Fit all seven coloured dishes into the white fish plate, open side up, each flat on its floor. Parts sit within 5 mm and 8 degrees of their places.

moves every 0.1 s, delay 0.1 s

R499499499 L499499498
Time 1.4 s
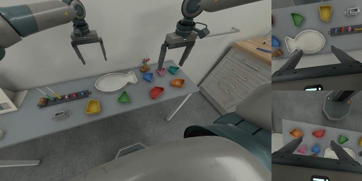C552 R548582354500600500405500469128e620492314 L431591381500600500405500469128e389526307

B501495499
B505482498
B509467497
B511458496
B510458496
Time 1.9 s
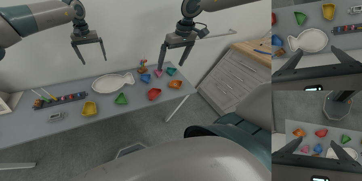C552 R548582355500600500405500469128e621492315 L431591382500600500405500469128e390526308

B508467497
R497496495 B504483498
hold
hold
L497499498
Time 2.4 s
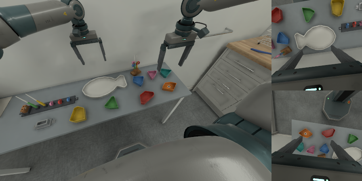C552 R547582354500600500405500469128e619491314 L430591381500600500405500469128e388525306

hold
hold
hold
hold
hold
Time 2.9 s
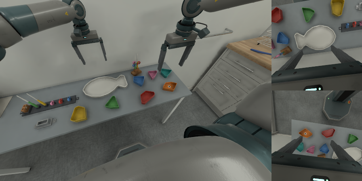C552 R548582354500600500405499469128e619492313 L431591381500600500405499469128e388526307

hold
hold
hold
hold
hold
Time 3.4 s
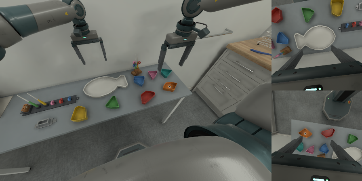C552 R548582354500600500405500469128e620492314 L431591381500600500405500469128e389526307

hold
R500498499
R502498500500502500500
R505498501501504500500
R507497502501506501500
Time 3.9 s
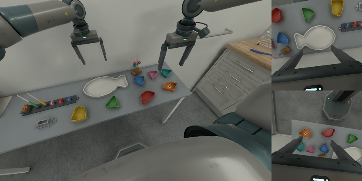C552 R549582355500600500404500471128e620492313 L431591381500600500405500469128e389526307

R510496503501507501500
R512495504501510501500e508501493
R515495506502512501500e509501491
R517495507502514502500e511502489
R520495507502515502500e514504487
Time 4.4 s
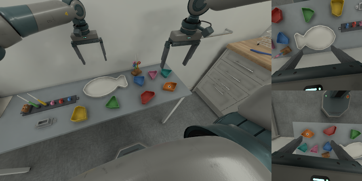C552 R554581357498600502401498484128e625493310 L431591381500600500405500469128e389526307

R523494507502517503500e516506485
R526495508502519503500e517508484
R527495508502521504500e518509483
R529496508502522504500e519511483
R530497508501523505500e520513482
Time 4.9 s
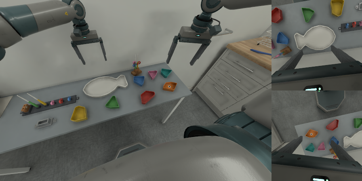C552 R563579360494600505400494507128e631496304 L431591381500600500405500469128e389526307

R531499507501524505500
R532501507500526506500
R531503506500527506500e521521482
R531505505499528507500e520523483
R530507505499528508500e520525483
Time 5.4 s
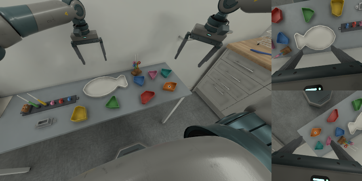C552 R577580364487599509412484545128e642505294 L431591381500600500405500469128e389526307

R528510504498528509500
R526513504497528509500
R523516504496528510500
R520519505495528510500e514534493
R516521505494528510500e513539496
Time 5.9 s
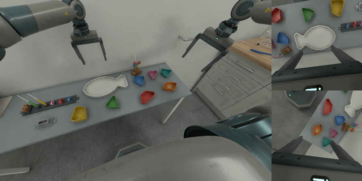C552 R586585366479597512435477573128e649515288 L430591381500600500405500469128e388526307

R512524505493527510500e512542498
R506526506492526511500e509545503
R501527507491525511500e507544505
R496528508490524511500e504547510
R491528509490524510500e501547514
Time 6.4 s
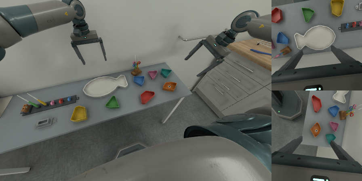C552 R590596370467594511474479594128e654534287 L430591381500600500405500469128e388526307

R485528510489522510500e498546517
R480527512489521509500
R475526512488520508500e491543525 Le503501501
R471524514488519507500e488540529
R466522515488518507500e485536531
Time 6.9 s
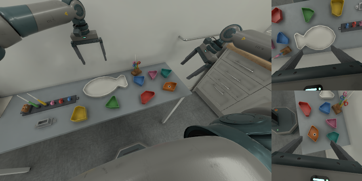C552 R583607374458590508504493600128e652550294 L430591381500600500405500469128e388526307

R461521516488517506500e481532536
R460518516488516504500e479528536
R460514516489515502500e478521536
R459511516489514501500e476516537
R458507516490513500500e474511538
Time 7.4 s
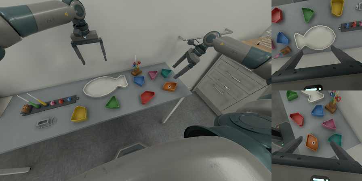C552 R568615381454589502526511596128e644561308 L430591381500600500405500469128e388526307

R458505516491512499500e472506539
R459502516492511498500e471503538
R460500515492511497500e470498538
R462499511492509495500e469495537
R465499508493507493500e468492536
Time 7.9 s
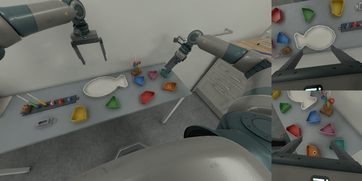C552 R553616387456590498540522589128e636562319 L431591381500600500405500469128e389525307

R468498506494506491500e468488534
R471497505495505490500e468486532
R475495505496505489500e467482531
R478494505497505489500e470479527
R481492505498506489500e470477525 Le503502502
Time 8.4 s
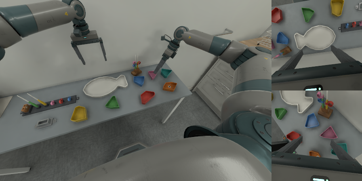C552 R540616391468595493551523583128e622556334 L431592381500600500405500469128e389526307

R484491506499506489500e472477523
R487488507500506489500e472477520
R490488507500506489500e472477519
R492487506501506489500e476477515
R494487506501505490500e476477514
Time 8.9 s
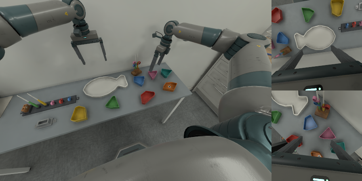C552 R536612394482598494561516578128e612546342 L431591381500600500405500469128e389525307

R495487506502505491500e478479512
R497487506502505491500e480481510
R498488506502505492500e482481508
R499488505502504493500e482482508
R499489505502504494500e485485506
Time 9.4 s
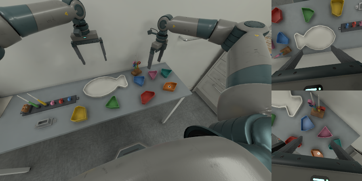C552 R534608397494600497567506574128e606537345 L431591381500600500405500469128e389525307

R500490504502503495500e487487505
R500492503502503495500
R500493502
R500495500501502497500
R500497499501501499500
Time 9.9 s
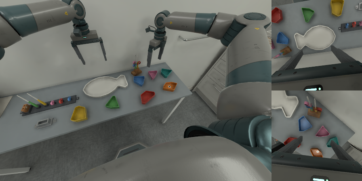C552 R535605398500600499570501571128e603533346 L431591381500600500405500469128e389525307

R499498499
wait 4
R499498498
R498497497
hold
hold
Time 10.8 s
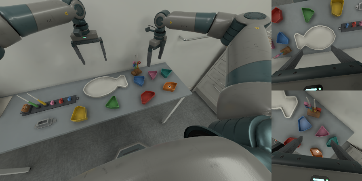C552 R534605398500600500570500571128e602533346 L431591381500600500405500469128e389525307

hold
hold
R499502500500503499471 L506501495500501500484
R499506502500506499460 L515504491500501500468
R498513505500510499460 L528509485501502500500
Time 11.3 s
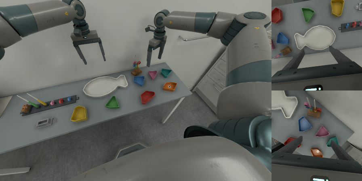C552 R534605398500600500571500570114e602533346 L432591381500600500405500469098e389525307

R497519507501514500460 L538512480501503500484
R496527509501518500460 L548516476500504499500
R496533510501521500460 L554518473500504499484
R496541512500523500474e485518509 L558519470500504499500
R496547511500522500500e483521510 L559520469500504500484
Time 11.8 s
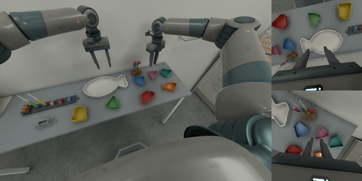C552 R533615402500600500585500553021e599537348 L449597373500600501404500474064e391526308

R497550510501519500500e486524508 L560520469500505500500
R497549507501514500500e487524507 L560520469499505500483
R499541504501509500500 L560519469499505499500
R499530501 L560519469500505499491
R499518499 L559520469500505499500
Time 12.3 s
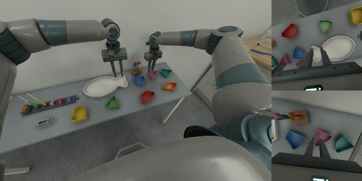C552 R532634406501600499595500533022e595545351 L473606361499600500402499480022e401529313

R499508499 L559522470500505499500
L558525470500504499500
L556529472500504499500
L552536473500504500500
L546542476500504500500e539525510
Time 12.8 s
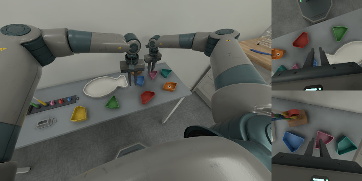C552 R532637406500600500595500532022e594547351 L498618349500600500401500487022e419535320

L537546481e534528508
L526547486500502499500e526531506
L515541491e517528504
L507531494
L503518497
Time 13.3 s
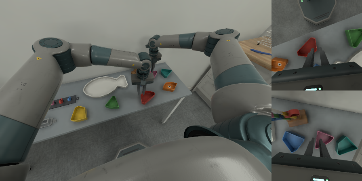C552 R532637406500600500595500532022e594548351 L508634343500600500401500489022e428544322

hold
L500503498
hold
hold
hold
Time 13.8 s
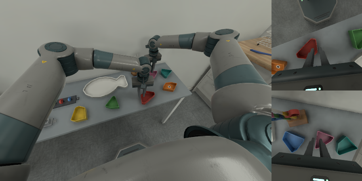C552 R532638406500600500595500532022e594548351 L509638343500600500401500489022e429548322

hold
hold
L499498498
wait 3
L499504498
L499510498
L498516498
L499518499
L499516499
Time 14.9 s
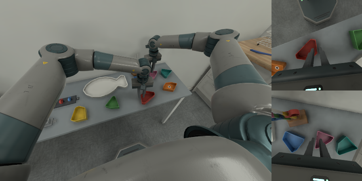C552 R532638406500600500595500532022e594548351 L508641343500600500401500489022e429550322

L499511499500500501478
hold
L500501499
hold
L500500499
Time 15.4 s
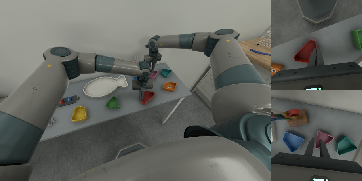C552 R532638406500600500595500532022e594548352 L508645343500600500401499489002e430552322

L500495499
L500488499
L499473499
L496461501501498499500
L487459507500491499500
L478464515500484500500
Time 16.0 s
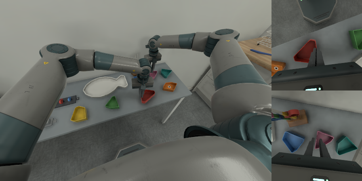C552 R532638406500600500595500532022e594548351 L508638343499600500401499489002e429548322

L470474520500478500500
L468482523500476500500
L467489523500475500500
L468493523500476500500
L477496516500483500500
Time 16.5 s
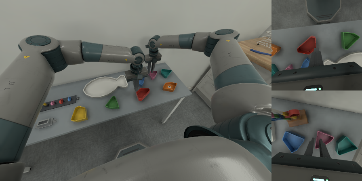C552 R532638406500600500595500532022e594548351 L498628351500600500407500463000e421542320

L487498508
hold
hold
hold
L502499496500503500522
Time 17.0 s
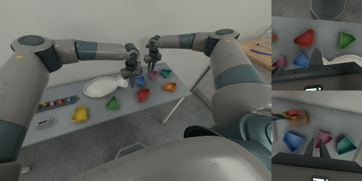C552 R532638406500600500595500532022e594548351 L493627355500600500414500449000e417541320

L506500492500506500500
L512502487501510500500
L517506483501514500500
L519515481500515500500
L518523482500515500500
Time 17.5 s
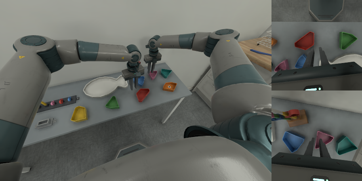C552 R532638406500600500595500532022e594548351 L496629351500600500409500459022e420542320

L513525486500511500500
L507523491
L502514496
hold
L500502499
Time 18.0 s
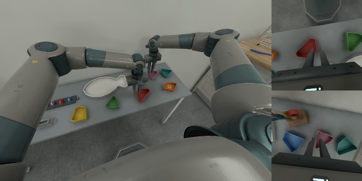C552 R532638406500600500595500532022e594548351 L500637347500600500404500470022e423548321

hold
hold
hold
L500505498500501499500
L501512497500502499500
L501518497
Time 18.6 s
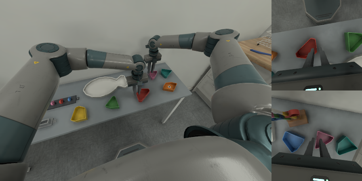C552 R532638406500600500595500532022e594548351 L501639347500600500404500471022e423549321

L501519498
L500515498
L500511498500500500478
L499505499
hold
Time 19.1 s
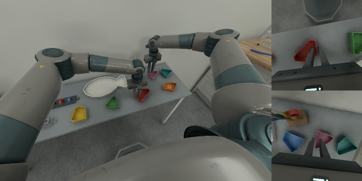C552 R532638406500600500595500532022e594548351 L501645347500600500404500472021e423553321

hold
L499499499
L499494499
L499487499
L499474499
L497463500500498500500
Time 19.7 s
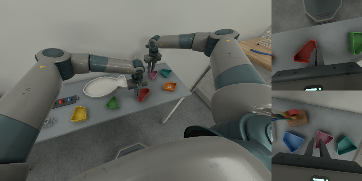C552 R532638406500600500595500532022e594548351 L501644347500600500404500472002e423552321

L490459507500492500500
L481462514500485500500
L473472520500480500500
L469481523500477500500
L468489524500476500500
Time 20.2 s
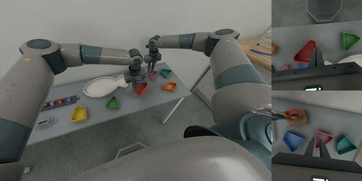C552 R532638406500600500595500532022e594548351 L496630351500600500408500460002e419544320

L468493524500476500500
L469496524500476500500
L468498524501476500500
L468499524501476500500e488501497
L468500524501476500500e489501497
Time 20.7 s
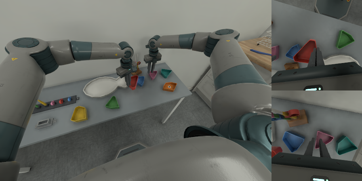C552 R532638406500600500595500532022e594548351 L483628362500600500429500430002e411543318

L468501524500476500500e492502498
L469502524500476500500
L470503522501477500500
L473505520501479500500
L479508515501484500500
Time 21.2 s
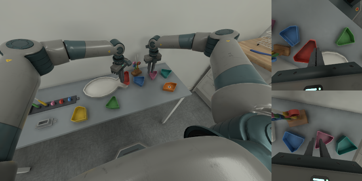C552 R532638406500600500595500532022e594548351 L471629372500600500456500410002e407544317

L485511510501489500500
L492510505
L496508502
hold
L499501499500500500500
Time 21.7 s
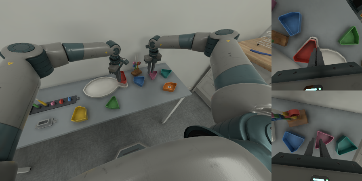C552 R532638406500600500595500532022e594548351 L466633376500600500467500406002e406546317

hold
hold
hold
R499504498 L499501498
R499510497 L499503498
R499516497 L498509498500499500500
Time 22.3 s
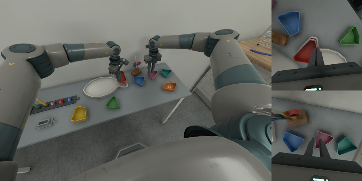C552 R532639406500600500595500532022e594548351 L466634376500600500467500406002e407547317

R499518497 L499514499
R500516498 L499518499
R500511499500500500478 L500520499
L500518498
R500500498 L500516498
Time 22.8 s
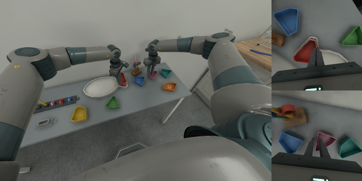C552 R532645405500600500595500532022e593552352 L466640376500600500468500405002e407551317

L499511499
R499497498 L499507499500501500512
R499492499 L499502499
R499485499 L499499498500500500500
R498470498 L499494498
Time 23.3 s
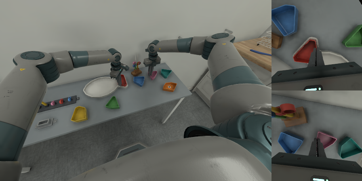C552 R532645405500600500595500532002e593551352 L466644376500600500467500405002e408553317

R496458495500498500500 L499487498500500500512
R487455484500491500500 L499474496500499500500
R476461473500483500500 L499464490500498500500
R468473464500478500500 L498461474500494500500
R465484461500475500500 L497464456500491500500
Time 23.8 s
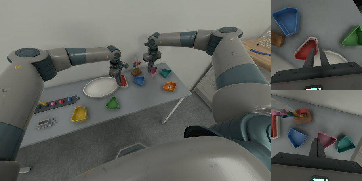C552 R527630400500600500591500542002e594544351 L466637374500600500469500405022e405547316

R463492460499474500500e485494505 L495474442500487500500e466474485
R463496461499474500500 L495483433500485500500e465478483
R462498464499474500500 L495491429499484500500e467484483
R462499466500474500500 L495496427499484500500e471487484
R461499470500474500500 L495502428499484500500
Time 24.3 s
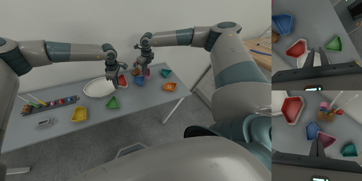C552 R513627386500600500570500571002e588541353 L464628351500600501487501401022e391537310

R460499473500474500500 L495507429499484499500
R459499477500474500500 L495515435499486499500
R458499480500474500500 L496521445499488499500
R457499483500474501500 L497525461498492500500
R457499486500474501500 L498523477499495500500
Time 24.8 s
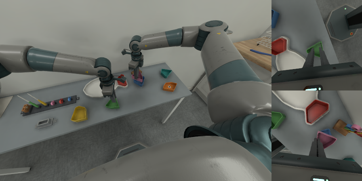C552 R497627377501600500540500592002e576542357 L462632327500600501506501400022e384539306

R457499490500474501500 L499516489
R456499493500474500500e455502506
R455499496500474500500e455500504 L500503497
R454498499500474500500e452502503 Le500499500
R453499503501474500500
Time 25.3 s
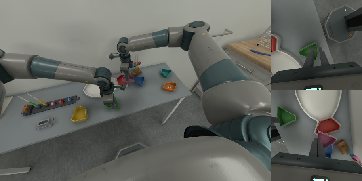C552 R479628374500600500505500600002e559543359 L462638323500600500509500400022e384542306

R452498506501474501500
R452499510501474501500
R452499513501474501500
R451499515501474500500
R451500516501474500500
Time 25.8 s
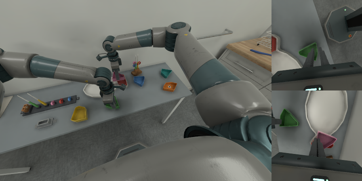C552 R460627378500600500469500595002e540545358 L462638323500600500509500400022e384541307

R452502517501475500500
R457505516501477501500
R467510512501483501500
R478513508501488501500
R489512505
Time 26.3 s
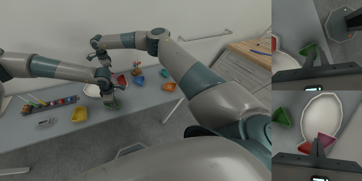C552 R443630384500600499441501581002e521549354 L462638323500600500509500400022e384541307

R495508502
R499505500500499500500
hold
hold
hold
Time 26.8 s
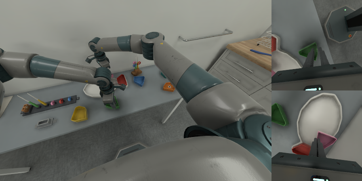C552 R441633385500600500438500578002e519551354 L462638323500600500509500400022e384541306

hold
R501498499
hold
R503498499 L502499499
hold
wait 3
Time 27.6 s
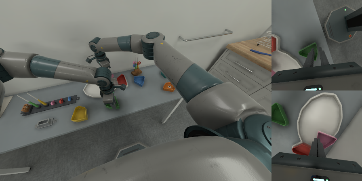C552 R441633385500600500438500578002e520551354 L463638323500600500509500400022e384541307

R501500500501500500500
R501503501
R501509501
R501514500
R501518500
R500520499
